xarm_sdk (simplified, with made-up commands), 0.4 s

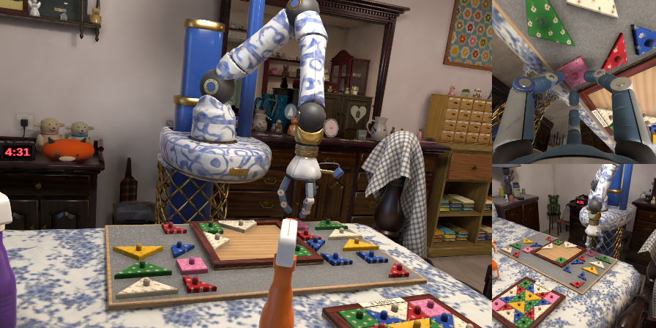R 390 159 60, 1 0 -100, 45 -89 0, 36, tips 0 -26 146, 23 13 146, -22 13 147. Base. Camera 1343 -388 388, -91 36 -20, 35 93 10
arm.set_servo_cartesian([390.2, 159.2, 60.3, 179.8, -0.3, 27.0])
arm.set_gripper_position(216)
arm.move_thumb(0.0, -26.3, 146.3)
arm.move_index(22.8, 12.6, 146.3)
arm.move_middle(-22.2, 12.9, 146.7)
base.move(0.0, 0.0, 0.0)

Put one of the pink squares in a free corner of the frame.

arm.set_servo_cartesian([392.0, 155.8, 38.0, 179.8, -0.3, 27.0])
arm.set_gripper_position(68)
arm.move_thumb(0.0, -12.6, 146.3)
arm.move_index(11.0, 6.6, 146.4)
arm.move_middle(-11.4, 6.7, 146.3)
base.move(-0.1, 0.1, 0.0)
